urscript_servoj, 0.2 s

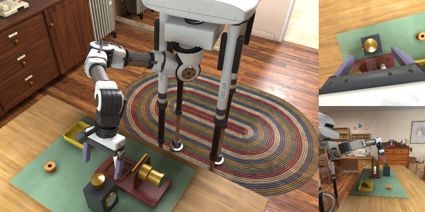R joints 57 107 -77 97 -87 88 50, 807 -65 191, 32 -5 -94, -13 -99 1, 108. Torso joints 559. Base. Camera 1250 322 946, -68 -30 -67, -40 92 0
servoj([0.9996, 1.8592, -1.3504, 1.6930, -1.5155, 1.5367, 0.8684])
rq_move(4)
set_torso([0.559])
set_base([0.000, 0.000, 0.0000])

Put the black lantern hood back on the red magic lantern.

servoj([0.9997, 1.8563, -1.3544, 1.6942, -1.5190, 1.5333, 0.8719])
set_base([0.000, 0.000, 0.0001])
